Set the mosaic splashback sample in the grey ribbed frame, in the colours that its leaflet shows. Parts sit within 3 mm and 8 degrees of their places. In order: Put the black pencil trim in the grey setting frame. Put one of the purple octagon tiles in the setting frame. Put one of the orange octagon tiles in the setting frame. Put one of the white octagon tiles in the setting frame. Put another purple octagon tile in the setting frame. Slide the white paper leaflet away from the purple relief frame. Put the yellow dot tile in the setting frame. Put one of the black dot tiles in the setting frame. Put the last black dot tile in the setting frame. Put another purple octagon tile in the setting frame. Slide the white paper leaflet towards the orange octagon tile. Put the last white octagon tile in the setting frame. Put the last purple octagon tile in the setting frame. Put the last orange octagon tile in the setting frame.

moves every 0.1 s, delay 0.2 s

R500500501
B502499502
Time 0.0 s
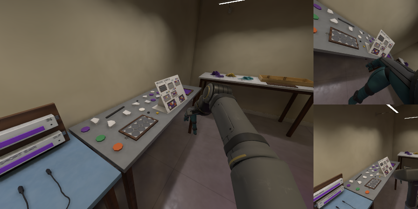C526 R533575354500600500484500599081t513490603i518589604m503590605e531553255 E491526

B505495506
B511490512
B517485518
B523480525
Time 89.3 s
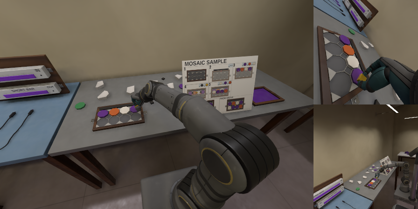C544 R463609359489599510427486567008t513526604i513553605m505538553e527549273 E488544

R453508490503489505500
R467509493502491504500
R479508496502494503500
R488507497
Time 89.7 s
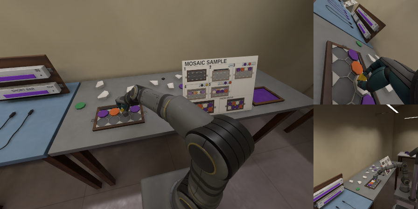C544 R447612356483598512420480556008t513526604i513553605m505538553e522549277 E488544

R494506498501498501500
hold
hold
hold
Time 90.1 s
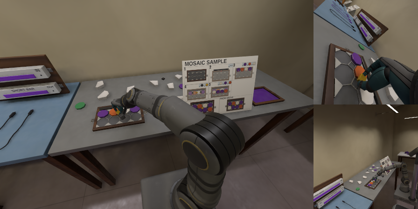C544 R443614355481598512418478553008t513526604i513553605m505538553e520550278 E488544

hold
R502504501
R503509500
R503511500
R503510500t501509497i501491497
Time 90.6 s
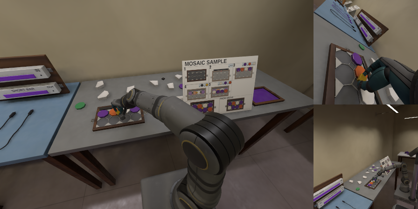C544 R444615355481597512418478553008t513526604i513553605m505538553e520550278 E488544

Rt500503499i500497499
R501503501t500499500i500501500
Rt500499500i500501500
Rt500498500i500502500
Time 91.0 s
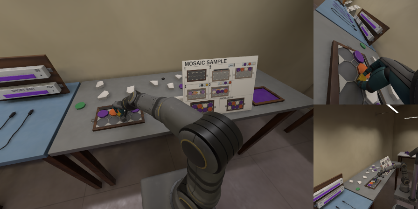C544 R444617355481597512418477553009t513525604i513554605m505538553e520550279 E488544

Rt500498500i500503500
Rt500497500i500504500
hold
Ri500503500
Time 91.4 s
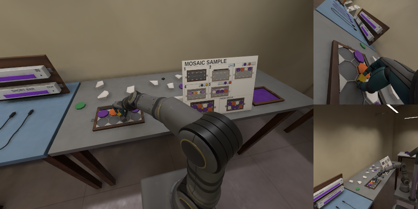C544 R444618355481597512418477553012t513522604i513556605m505538553e520550279 E488544

R500499500
R500498500
hold
Ri500499500m500499503
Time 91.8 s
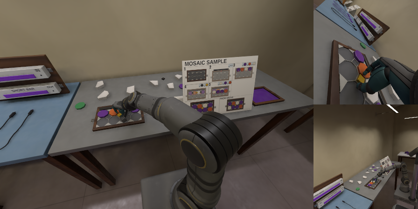C544 R444618354481597512418478553016t512521604i513559605m505538553e520550279 E488544

R501499501m500498506
Rm500498506
Rm500500506
hold
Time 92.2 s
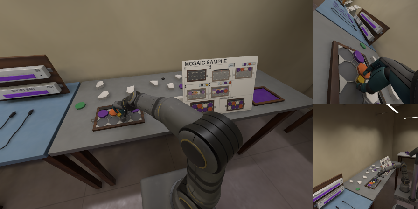C544 R444617354481597512418478553014t512521604i513559605m505536558e520550279 E488544

R501498501t500497500i499502500m500501503
R501492501
R503485502499501500500m500500501
R514479509498504498500i500501500
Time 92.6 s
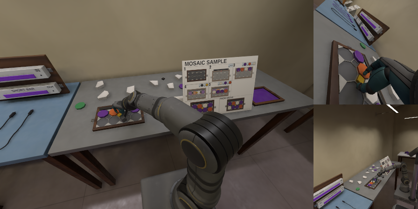C544 R444617355481597512418478553017t512519604i513560605m505537562e520550279 E488544

R528478517497509497500
R544482527496513495500
R555489534495515494500
R561494539494517493500
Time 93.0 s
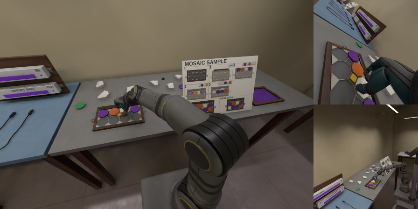C544 R451611359485598511421481559018t512518604i513561605m505537562e522549277 E488544

R564498541494517493500
R565501541494518494500
R564503539494517494500
R558506535494516495500e491504516
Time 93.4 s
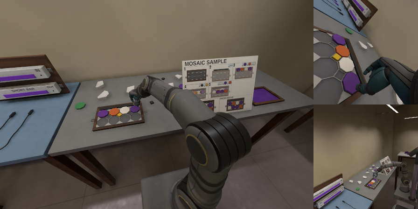C544 R470609371493600507432490573019t512518604i513561605m505537562e522550279 E488544

R549508530495513495500
R535509522496510497500
R524509515498507498500
R513508509498505499500
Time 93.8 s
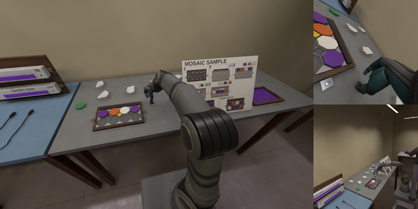C544 R486612380499600501444498583019t512518604i513561605m505537562e520551284 E488544

R507506505499503499500
R503504502
hold
hold
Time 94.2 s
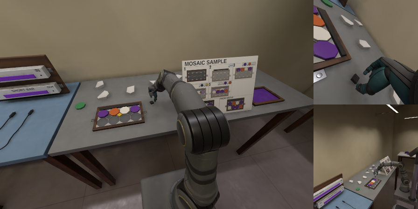C544 R490614383500600500448500585019t512518604i513561605m505537562e519552286 E488544

hold
R496505501
R493511502
R492516501
R495518501t500503500i500498500
